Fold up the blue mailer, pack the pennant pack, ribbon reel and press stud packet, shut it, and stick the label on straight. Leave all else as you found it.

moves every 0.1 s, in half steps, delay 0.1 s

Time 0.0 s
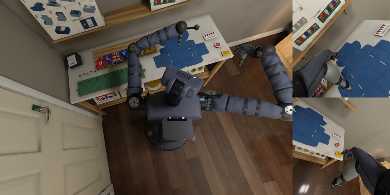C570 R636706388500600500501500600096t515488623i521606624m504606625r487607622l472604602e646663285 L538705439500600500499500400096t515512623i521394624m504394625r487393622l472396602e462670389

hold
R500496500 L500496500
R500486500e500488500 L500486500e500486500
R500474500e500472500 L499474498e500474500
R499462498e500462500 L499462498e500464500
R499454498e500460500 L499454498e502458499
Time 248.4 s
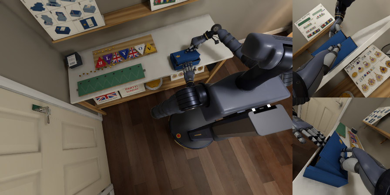C570 R572741435478597488404476486000t533578595i529611622m506540564r490538559l478537555e656709388 L564761390500583556499556417027t555396574i526357597m504351606r483355598l460377585e494728300

Ri502499500 L505492479
R501510494503502498500 L507486461m500496495
R503522483509508499500i502498501 L507476449
R506532477513512501500 L501466444m500499499
R505536482511510502500i500496501 L477454448497504499500m500500501e458474473
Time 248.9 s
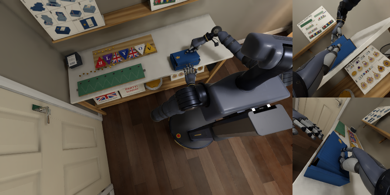C570 R573744433477597492403476489000t533578595i530612621m506540564r490538559l478537555e658711386 L565757381500583556499556417029t555396574i526357597m504347601r483355598l460377585e494728295

R504530492508508502500 L449452457493510500500e424450481
R502518499 L425460471488518501500e396420489
R500504500i499495502 L411468483486524500500e381390496
R501484502 L404472490484528501500e384364500
R513462501502502499500 L405476495483528504500e398352497
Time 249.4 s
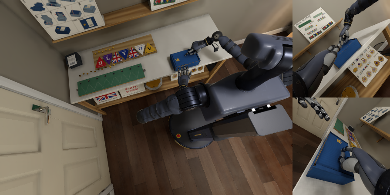C570 R573747431475597498403475493000t533578595i530611621m506540564r490538559l478537555e662715380 L548746371507588547486548413029t555396574i526357597m504347602r483355598l460377585e472710290

R535442498501510502500i499499501 L403480500483528504500
R560440493501520504500i499502500 L418484500485524503500
R582458485500528507500 L457490500
R594476482501534512500i500501499 L488496501498504501500
R596490481501536512500
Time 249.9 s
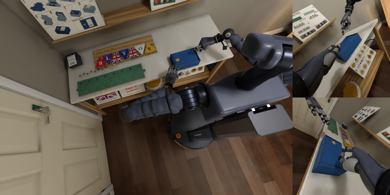C570 R587734429472596503405471509000t533578595i529610622m506540564r490538559l478537555e675713376 L529742371513593535468537413029t555396574i526357597m504347602r483355598l460377585e454678289

R578496483501530509500
R540500492501516504500
hold
hold
hold
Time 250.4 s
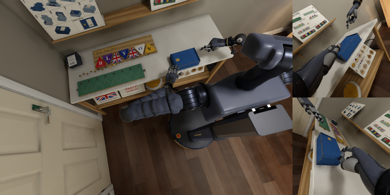C570 R600733427467594509409466525000t533578595i529610621m506540564r490538559l478537555e691712362 L529742371513593535467537413029t555396574i526357597m504347602r483355598l460377585e454677289

R502500499
hold
hold
R522496493498514494500 L461480517488490503500
R541492486496526491500 L422460534478480507500
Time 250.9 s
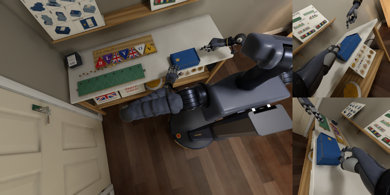C570 R601733426468594509409467526000t533578595i529610621m506540564r490538559l478537555e691712362 L528742371512593534468536412029t555396574i526357597m504347602r483355598l460377585e454677289

R549488483496530491500 L409450540474478508500
R551488482495532489500 L411450539473478506500
R549488483495532489500 L409452540473478506500
R548488485495530489500 L416456536473480504500
R549490486493530490500 L449472521484488501500
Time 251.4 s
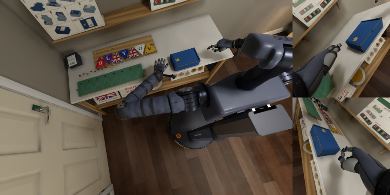C570 R615730422481597513419477553000t533578595i529610621m506540564r490538559l478537555e702705353 L502729381501599511486511402029t555396574i526357597m504347602r483355598l460377585e451664290

R550490485492532491500
R550488485490532490500
R550488485490530490500
R550490485492530491500 L500500500
R546492486492528491500 L500500500
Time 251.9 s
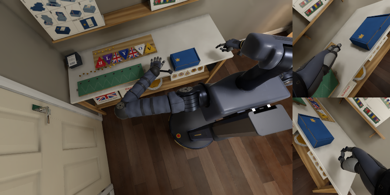C570 R629727418493599509436489576000t533578595i529610621m506540564r490538559l478537555e709700347 L498727383500600507489507401029t555396574i526357597m504347602r483355598l460377585e451663290

R528494491494518495500
hold
R500500500
hold
hold
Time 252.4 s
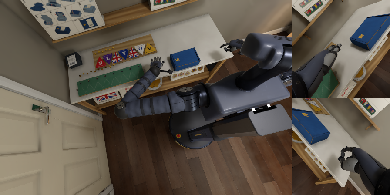C570 R634726416496600506445493583000t533578595i529610621m506540564r490538559l478537555e711697344 L498727383500600507489507401029t555396574i526357597m504347602r483355598l460377585e451663290

B500500504
B500500511
R500500500 B500500519
B500500527
L499500498 B500500534
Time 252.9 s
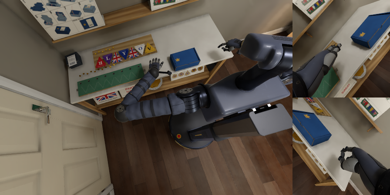C570 R630726418496600506442493581000t533578595i529610621m506540564r490538559l478537555e709697347 L495727379500600507493507400029t555396574i526357597m504347602r483355598l460377585e451663286

R498500501 B500500541
B500500548
B500500554
R499500498 L499500498 B500500559
B500500564
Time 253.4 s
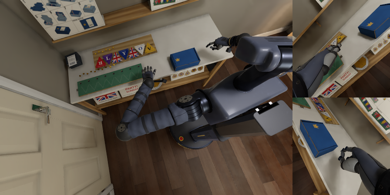C570 R607727423495600505428493569000t533578595i529610621m506540564r490538559l478537555e699697366 L482727361499600506511507401029t555396574i526357597m504347602r483355598l460377585e455663263

B500500569
B500500573
B500500577
R497498499 B500500579
L499500498 B500500581
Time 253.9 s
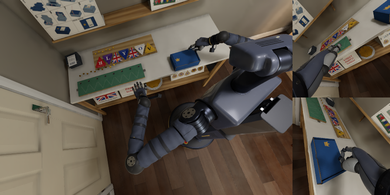C570 R572727422494600503412493547000t533578595i529610621m506540564r490538559l478537555e677697392 L469727328497600506538507408029t555396574i526357597m504347602r483355598l460377585e469663228

R500500500 B500500582
B500500583
B500500583
B500500582
B500500580
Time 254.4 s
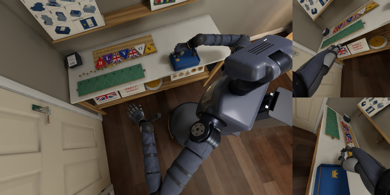C570 R534726410493600501402493518000t533578595i529610621m506540564r490538559l478537555e643697414 L465727289495600505564507424029t555396574i526357597m504347602r483355598l460377585e496663193

B500500577
B500500574
B500500570
B499500565
B499500560
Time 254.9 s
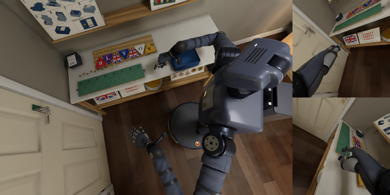C570 R505726390493600500401493489000t533578595i529610621m506540564r490538559l478537555e607697424 L472727253494600503583507445029t555396574i526357597m504347602r483355598l460377585e530663170

L501498502 B500500555
R501500502 B501500549
B500500542
R501500502 L498500501 B500500535
B500500527
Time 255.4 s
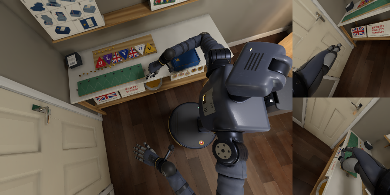C570 R489727372493600498405493471000t533578595i529610621m506540564r490538559l478537555e581697425 L482727232494600502592507462029t555396574i526357597m504347602r483355598l460377585e556663161

B500500520
L499500503 B500500512
R501500502 B500500505
B504500501
B512500500
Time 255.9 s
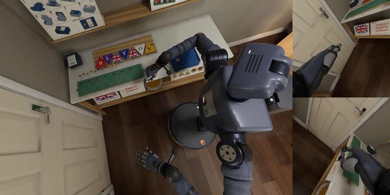C570 R485726366493600498406493466000t533578595i529610621m506540564r490538559l478537555e573697424 L486727226494600502594507467029t555396574i526357597m504347602r483355598l460377585e565663159

B520500499
R493504500 B528500499
B536500499
B543500499
B550500499
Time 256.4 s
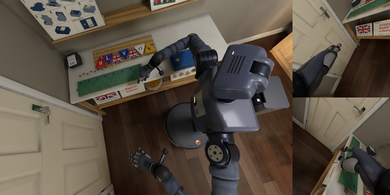C570 R471726366493600498406493466000t533578595i529610621m506540564r490538559l478537555e561697424 L472727226493600502594507467029t555396574i526357597m504347602r483355598l460377585e553663159

B556500500
L496502501 B560500500
B564500500
B567500500
R500500500 B569500500
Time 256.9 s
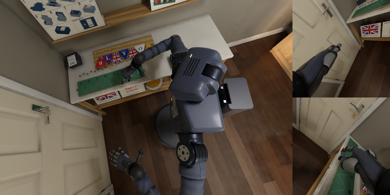C570 R438726366493600498406493466000t533578595i529610621m506540564r490538559l478537555e530697424 L439727226494600502594507466029t555396574i526357597m504347602r483355598l460377585e521663158

B570500500
B570500500
B568500500
B566500499
B563500499
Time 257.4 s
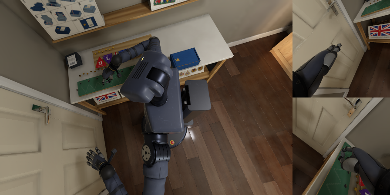C570 R400727366493600498406493466000t533578595i529610621m506540564r490538559l478537555e492697423 L401727226494600502594507466029t555396574i526357597m504347602r483355598l460377585e483663158

B559500500
B554500500
B549500500
B542500500
B534500500
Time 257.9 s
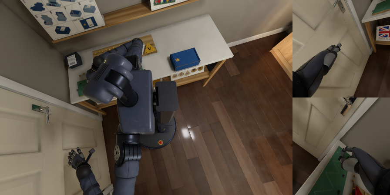C570 R370727366494600498406493466000t533578595i529610621m506540564r490538559l478537555e461697423 L370727226494600502594506466029t555396574i526357597m504347602r483355598l460377585e452663158

B526500500
B519500500
B510500500
hold
hold
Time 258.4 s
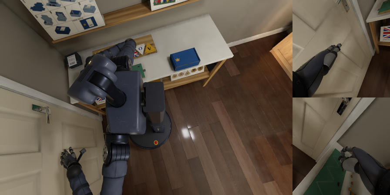C570 R359727366494600498406493466000t533578595i529610621m506540564r490538559l478537555e448697423 L359727226494600502594506466029t555396574i526357597m504347602r483355598l460377585e439663158

hold
Rt499495507i499500501m500499503
Rt497476522i498499502m499498519r500500501
Rt490439531i496497502m499523550r500500502l501501501
Rt487426522i496496502m500555555r500501505l501501503
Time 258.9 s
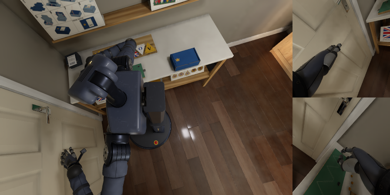C570 R359727366493600498406493466000t531563610i527610622m505537578r490538559l478537555e448697423 L360727226494600502594507466029t555396574i526357597m504347602r483355598l460377585e439663158

Rt486437506m501564537r500501504
Rt490464496m501540511l500501504
Rm501520500r500501501
Rr500501501
Rt500501500i500497501m500500499r500501502
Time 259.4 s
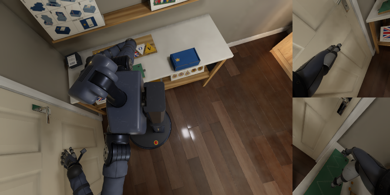C570 R360726366493600498406493466096t515489623i524606624m506604626r490539564l478539559e448697423 L360727226494600502594507466029t555396574i526357597m504347602r483355598l460377585e439663158

R491498511498510504500t500511501i500485501m500489499
R475494524498524511500t500514501i500484501
R468492531496532515500t500513500i500488500m500488500
R468492534497534517500t500512500i500488500m500488500
R468492534498534516500t500514500i500487500m500488500
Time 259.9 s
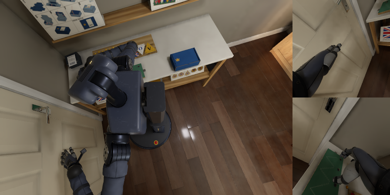C570 R354725371485599497403485484071t515504624i524589625m506591625r490540566l478539560e449701421 L360727226494600502594507466029t555396574i526357597m504347602r483355598l460377585e439663158

R467492533498534516500t500514500i500488500m500488500
R467492533501534516500t500512500i500488500m500488500
R468492531503534515500t500509500i500488500m500488500
R467492530504534517500t500509500i500489500m500488500
R467492530504534517500t500509500i500495500m500490500
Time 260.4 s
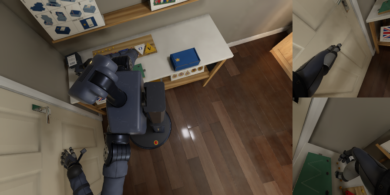C570 R344723380471595505406470515033t515522624i524568625m506571625r490540566l478539560e448711413 L360727226494600502594507466029t555396574i526357597m504347602r483355598l460377585e439663158

R467492530504532517500t500503500i500497500m500495500
R465494531506532515500t500504500m500497500
R465494531507534514500t500502499i500497499
R465492531507534514500t500501500i500499500
R466494528507534514500t500502500i500499500m500499500
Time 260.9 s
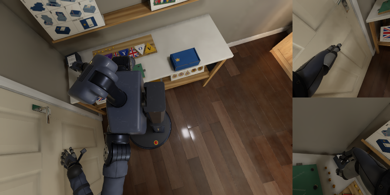C570 R335721390461590520420456541018t515530624i524562625m506563625r490540566l478539560e442721402 L360727226494600502594507466029t555396574i526357597m504347602r483355598l460377585e439663158

R464494529509534513500t500507498i499497499m500496498r500501498l500500498
R464492529511534512500t500501500i500501500m500501500r500501500l501500500
R464492529511534512500m500502500r500500501
R464494529512534511500m500502501l500500501e451504468
R463494528512532511500
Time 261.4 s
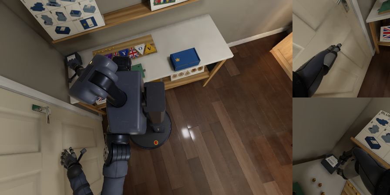C570 R325718398460582540443443559017t515531624i524563625m506563625r490540566l479539560e430726390 L360727226494600502594507466029t555396574i526357597m504347602r483355598l460377585e439663158

R461494529512532511500
R463494530514534510500
R473496521511524505500
R490498507504510502500
hold
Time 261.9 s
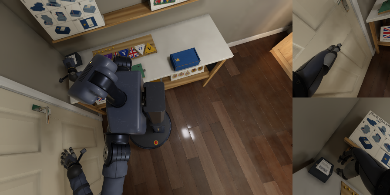C570 R316717406468574558464433565017t515531624i524563625m506563625r490540566l478539560e416725382 L360727226494600502594507466029t555396574i526357597m504347602r483355598l460377585e439663158

hold
R500500500
hold
hold
hold
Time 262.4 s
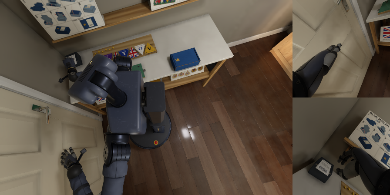C570 R316717406467574558464433565017t515531624i524563625m506563625r490540566l478539560e415725381 L360727226494600502594507466029t555396574i526357597m504347602r483355598l460377585e439663158

R483538497506500513500
R467578494512500525500
R463594496518500526500e501508487
R467588505523500523500e490500492
R474572518524498517500
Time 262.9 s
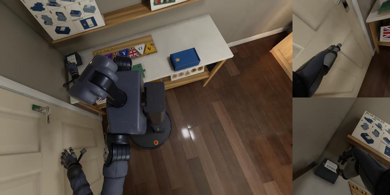C570 R309732406457561566476422557018t515531624i524563625m506563625r490540566l478539560e416727379 L360727226494600502594507466029t555396574i526357597m504347602r483355598l460377585e439663158

R480554528523498513500
R484536537517500508500
R485520539509500503500
R488508535
R489504530
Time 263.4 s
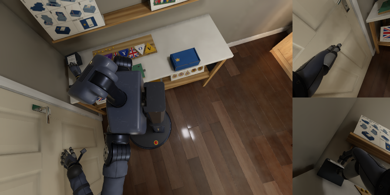C570 R304742415452546575483412543018t515531624i524563625m506563625r490540566l478539560e410724378 L360727226494600502594507466029t555396574i526357597m504347602r483355598l460377585e439663158

R489502527
R492500524
R496500515
hold
hold
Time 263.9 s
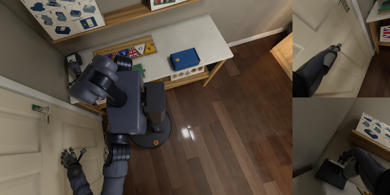C570 R302743420452546574483412544018t515531624i524563625m506563625r490540566l478539560e407722380 L360727226494600502594507466029t555396574i526357597m504347602r483355598l460377585e439663158

hold
Rt500505500i500495500m500495500
R500500500
Rt500505500i500495500m500495500
Rt500504500i500495500m500495500
Rt500504500i500495500m500495500
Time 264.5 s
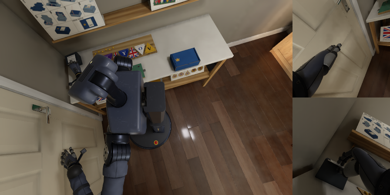C570 R302743420452546574483412544007t515536624i524558625m506558625r490540566l478539560e407722380 L360727226494600502594507466029t555396574i526357597m504347602r483355598l460377585e439663158

Rt500504500i500495500m500495500
Rt500501500i500496500m500499500
Rt500506498i499498499m500496498r500500499l500500499
Rt501512495i498495497m500494496r500500497l501500497
Rt502516493i498493496m499491495
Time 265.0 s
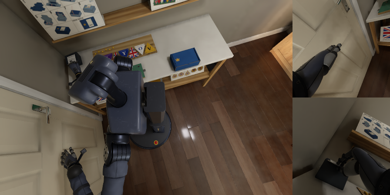C570 R302743420452546574483412544000t515539624i524554626m506555626r490540566l478539559e407722380 L360727226494600502594507466029t555396574i526357597m504347602r483355598l460377585e439663158

Rt502514495r500500497l501501497
Ri498492497m499490495r500500497l501501497
Rr500500497
Rr500500497l500500498
Rr500500497l500500498
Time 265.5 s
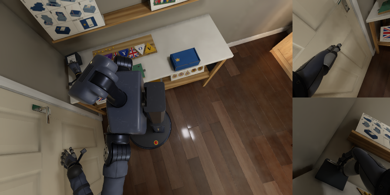C570 R302742420452546575483412543000t515542623i524554625m506555625r491540561l479540555e407722380 L360727226494600502594507466029t555396574i526357597m504347602r483355598l460377585e439663158

Rt501512495l500500498
R502494499
R501478497r499501498l500501499
R503460493
R507444488
